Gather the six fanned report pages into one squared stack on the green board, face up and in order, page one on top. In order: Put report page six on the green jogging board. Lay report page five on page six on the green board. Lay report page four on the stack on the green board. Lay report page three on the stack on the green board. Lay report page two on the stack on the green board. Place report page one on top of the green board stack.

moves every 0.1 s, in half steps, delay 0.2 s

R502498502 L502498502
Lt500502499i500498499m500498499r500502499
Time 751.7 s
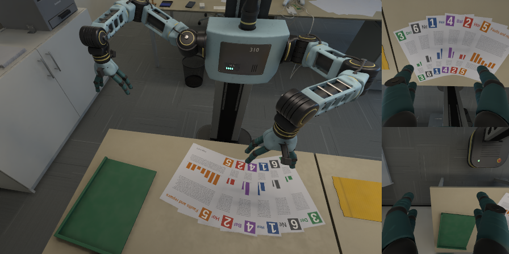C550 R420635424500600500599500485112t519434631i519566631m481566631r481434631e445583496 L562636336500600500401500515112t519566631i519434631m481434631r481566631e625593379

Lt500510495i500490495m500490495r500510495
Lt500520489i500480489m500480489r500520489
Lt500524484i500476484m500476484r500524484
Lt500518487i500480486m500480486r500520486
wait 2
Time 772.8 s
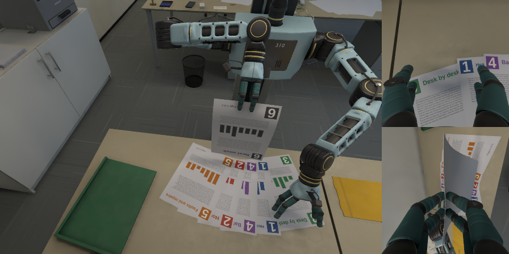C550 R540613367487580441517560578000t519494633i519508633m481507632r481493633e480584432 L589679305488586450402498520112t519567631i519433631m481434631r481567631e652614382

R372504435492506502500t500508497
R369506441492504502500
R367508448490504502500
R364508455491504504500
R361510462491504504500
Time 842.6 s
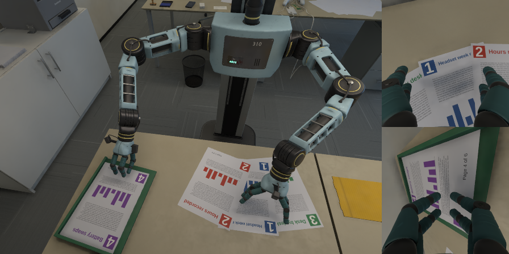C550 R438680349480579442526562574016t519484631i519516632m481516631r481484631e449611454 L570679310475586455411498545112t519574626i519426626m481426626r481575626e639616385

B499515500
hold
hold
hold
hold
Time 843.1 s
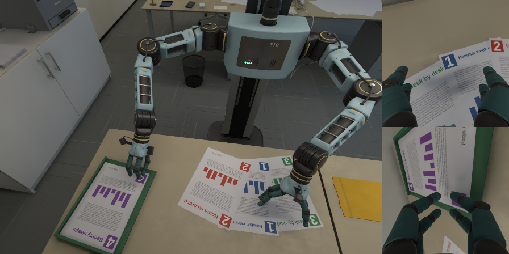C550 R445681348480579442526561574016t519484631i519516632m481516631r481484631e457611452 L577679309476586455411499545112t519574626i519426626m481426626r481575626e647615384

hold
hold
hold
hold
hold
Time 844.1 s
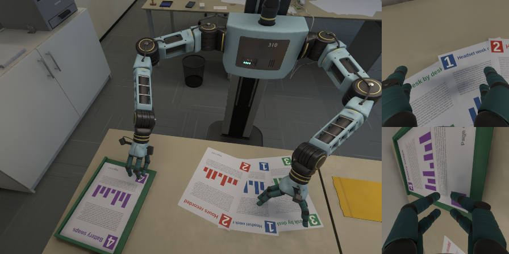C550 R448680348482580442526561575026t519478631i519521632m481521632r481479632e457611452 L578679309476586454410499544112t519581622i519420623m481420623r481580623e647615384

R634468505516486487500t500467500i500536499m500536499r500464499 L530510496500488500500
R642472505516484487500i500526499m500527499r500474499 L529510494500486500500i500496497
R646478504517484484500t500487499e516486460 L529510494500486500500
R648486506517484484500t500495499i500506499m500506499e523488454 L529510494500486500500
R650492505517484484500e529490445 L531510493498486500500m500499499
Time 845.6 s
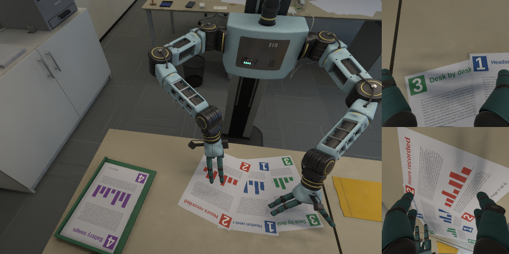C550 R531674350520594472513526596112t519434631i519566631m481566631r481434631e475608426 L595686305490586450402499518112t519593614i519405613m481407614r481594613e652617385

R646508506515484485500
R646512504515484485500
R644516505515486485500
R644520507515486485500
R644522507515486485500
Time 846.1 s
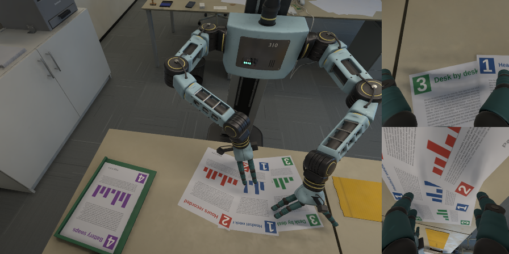C550 R560676350532594486504514599112t519434631i519566631m481566631r481434631e492612414 L596687304492586449401499514112t519593614i519405613m481407614r481594613e652618385

R644526507515486483500
R640526505515486485500
R624524505513488485500
R601518505510490488500
R564512505
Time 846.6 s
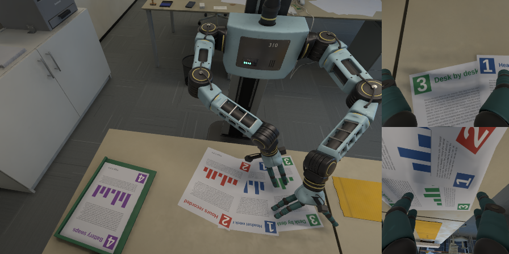C550 R588681351542591500496502600112t519434631i519566631m481566631r481434631e515620409 L597687304492586449401499514112t519593614i519405613m481407614r481594613e652618385

hold
hold
hold
R498498502500500500500
hold
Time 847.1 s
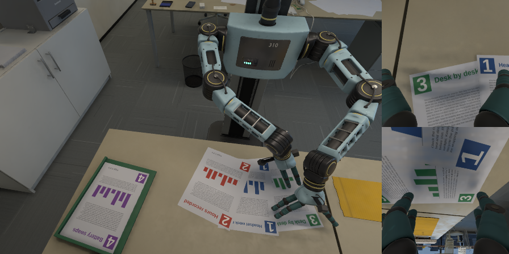C550 R596683351545589503493500600112t519434631i519566631m481566631r481434631e524622409 L597687304492586449401499514112t519593614i519405613m481407614r481594613e652618385

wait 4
R496500503
R495500503 L496496503
hold
R495498503
hold
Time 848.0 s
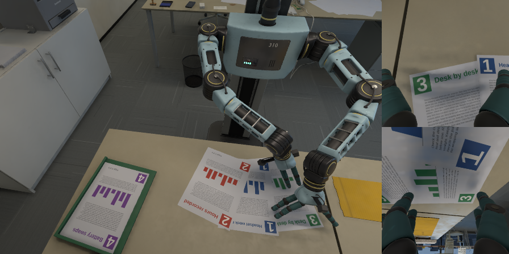C550 R596683351545589503493500600112t519434631i519566631m481566631r481434631e524622409 L596687304492586449401499514112t519593614i519405613m481407614r481594613e652618385

hold
hold
R500518502 L498520502
R500538502 L496538501
R500544502 L496544501
R498538502 L498536498
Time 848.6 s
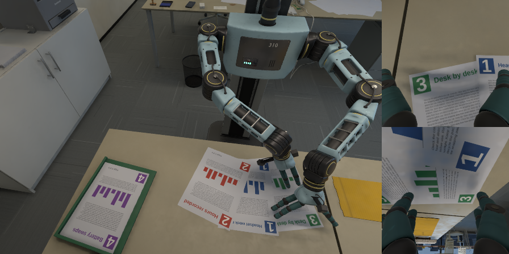C550 R596684351545589503493500600112t519434631i519566631m481566631r481434631e525623409 L596688304492586449401499514112t519593614i519405613m481407614r481594613e651619385

R498528502 L498524500498500502500
R499520504 L500516500
R499514504 Lm500499499
Lm500499499
L500508500
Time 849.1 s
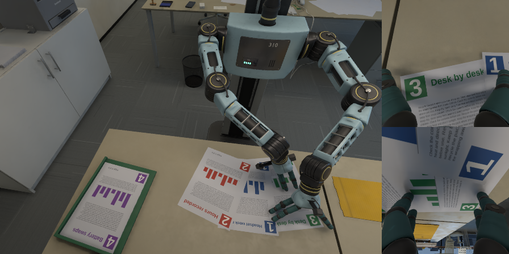C550 R596690351545589503493500600112t518434631i519565631m481566631r481434631e527625410 L596693304491585449401499514112t519593614i519405613m481406613r481594613e649621385

hold
hold
R500512502t501501501i500502500 L500508500501500504500r500501499
R500510502i500502499 L500506500
Rt501502501 L500506500501500504500
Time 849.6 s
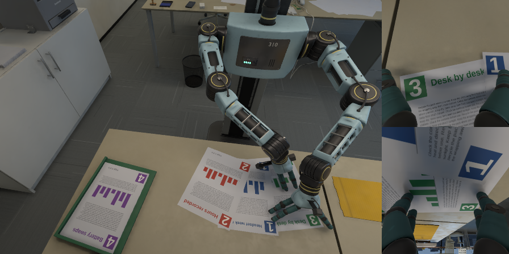C550 R596690351545589504493499600112t518433631i519565631m481566631r481434631e528625410 L596694304491586449401499514112t519593614i519405613m481406613r481594613e649622385

hold
hold
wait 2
R499510504
R499510516 L500508502
R501510535t501501501 Lm500501501
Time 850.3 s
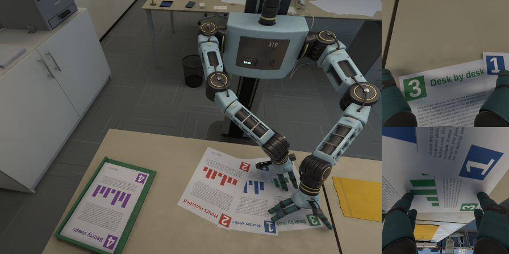C550 R596690351545589503493500600112t518434631i519566631m481566631r481434631e527625410 L596694304491586449401498515112t519593614i519405613m481405612r481594613e649622385

R504510556i500502500
R505510574t501503501i500503500e433496500 L502506502
R507510582500504498500
R510510580500508498500t501503501i500504499 Lm500502502
R513510561500516498500
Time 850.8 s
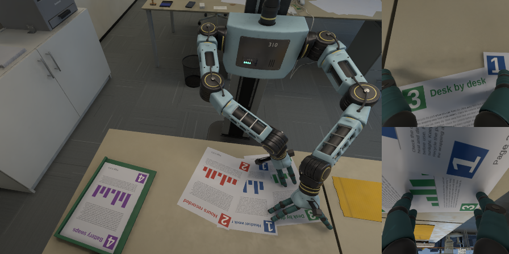C550 R596690358544590503493500600112t518433631i519565632m481566631r481434631e518624409 L595694304491586449401498515112t519593614i519405613m481404611r481595612e649622385

R516510538500524498500 Lm500503503
R518512519500530498500t501502500
R521512512500532500500
R521510520500532500500 Lm500504503
R521510530500528500500t501500500
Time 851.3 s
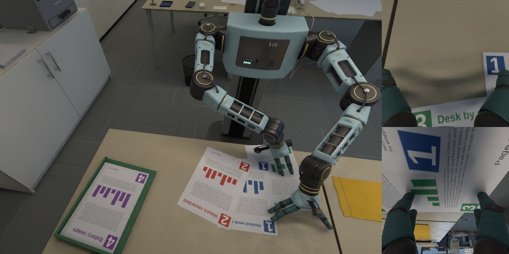C550 R599690367545589496508500600112t518435631i519568631m481566631r481434631e513622409 L595694304491586449401498515112t519593614i519405613m481404611r481595612e649622385

R514508540i500500499 Lm500504503
R509504545i500498500
R503486536
R501466524t502506503 L498510500
R498448519497502505500 Lm500501501
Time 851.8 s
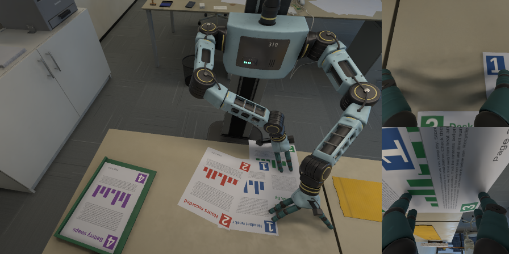C550 R602690372544589490520502598112t518431629i519567630m481566631r481434631e511619409 L596694304492586449401499514112t519593614i519405613m481407614r481595613e649621385

R494440522490504510500t500506501i500493501m500494500r500506500
R490454533482504520500t499510499i500487500m500488500r500512500 Lr500499500
R488474541475504526500i500488500m500488500 L500508502
R487492548470504531500t499509499i500489500m500489500r500510500
R486500550468504531500t499511500i500489500m500489500r500510500e544444497 Lr500502499
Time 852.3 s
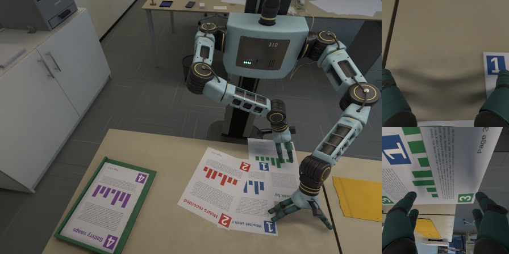C550 R601682377538591484522509597098t519443632i519558631m481558632r481442632e510610408 L596694303491586449401498514112t519593614i519405613m481405612r481593614e649622385

R486504550466506534500t500512500i500488500m500489500r500511500e551452498 Lr500503498
R484506550466506534500t500511500i500489500m500489500r500510500e561458499 Lr500503498
R484506550466506534500t500511500i500489500m500489500r500510500
R486506550466506534500t500511500i500488500m500489500r500510500 Lm500504503
R484506550466506534500t500511500i500488500m500489500r500511500 Lr500499500
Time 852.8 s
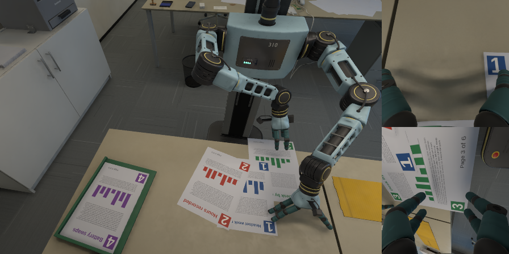C550 R598682386517591462520534592066t519459631i519542631m481542631r481456632e520600408 L596694303491586449401499514112t519593614i519405613m481405612r481596612e649622385

R486506550466504534500t500505500i500495500m500495500r500511500e575502507
R487504544469504529500t500503500i500495500m500495500r500505500e562524505 Lr500499501
R489502535476504523500i500498499m500498499r500501499e544534503
R492502522485502515500t500506499i500492499m500492499r500506499e527528503 Lr500500499
Rt500501500i500499500m500499500r500501500e513518501
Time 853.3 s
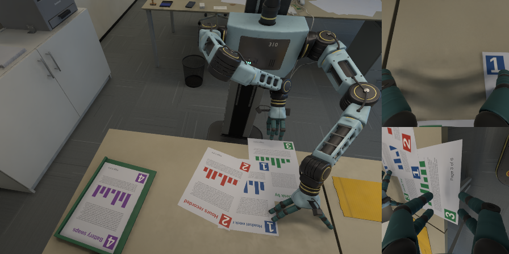C550 R594683396495581442512558580043t519471631i519530631m481531631r481469632e533601409 L596694303492586449401499514112t519593614i519405613m481407614r481595612e648621385

R499500504i500499500m500499500r500502500 Lm500501501
Rt500498500i500502500
Ri500501500 Lr500503497
hold
Lr500504496
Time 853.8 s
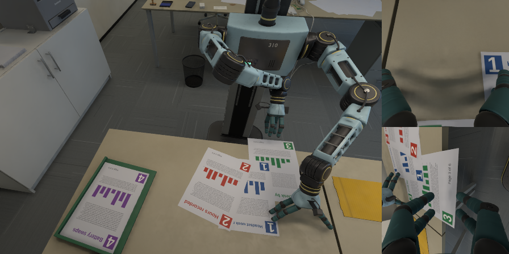C550 R594683397492579439510561578040t519472631i519528631m481528631r481471631e535603409 L596694303491586450401498515112t519593614i519405613m481405612r481592615e649622385

Lr500504496
R500502500 Lr500504496
Lm500503503r500505495
hold
Lr500505495
Lm500504504
Lm500505504
hold
Lm500505505
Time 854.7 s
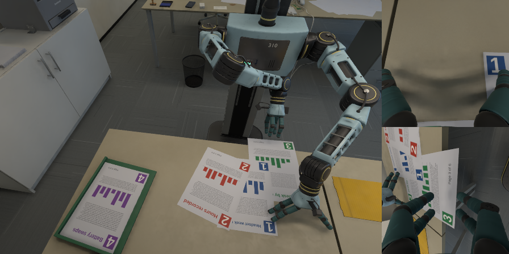C550 R594683397492579439510561578040t519472631i519528631m481528631r481471631e535604409 L596694303491586449401498514112t519593614i519405613m481404611r481595612e649622385

R502514498e502520500
R501538496e493552497 Le503506504
R499560496e489576498 Lm500505504r500502498
R499572496e490586502
R498562492t500505500i500495500m500495500r500505500e491570504 Lm500506505r500501499
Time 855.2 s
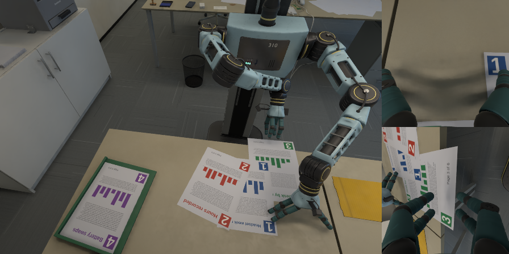C550 R594687396491579439510561578040t519472631i519528631m481528631r481471631e534609409 L596694303492586449401499514112t519593614i519405613m481404612r481596611e649622385

R497540484e488542502 Lr500498501
R495516477t500505500m500495500r500505500e484518499 Lr500497502
R495500475t500502500m500498500r500502500 Lr500499501
R497490476t500503499i500495499m500495499r500506499
R497484478t500502500i500497500m500497500r500503500
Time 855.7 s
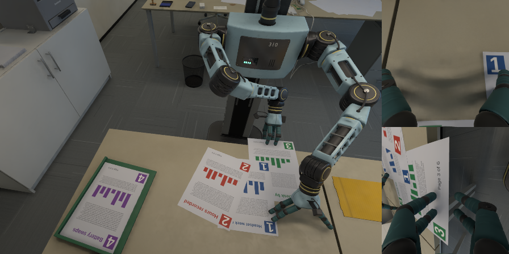C550 R594695393492579439510561578030t519477631i519524631m481523631r481476631e532618409 L596694304491586449401499514112t519593614i519405613m481406613r481593614e649622385

R497480484t500503499i500496499m500495499r500505499
R498476490t500499500i500501500m500501500r500500501
R499474494t500502500i500496499m500496499r500505499
R499474496t500503501i500497501m500497501r500504501 Lm500504503r500499501
R500478498r500505500
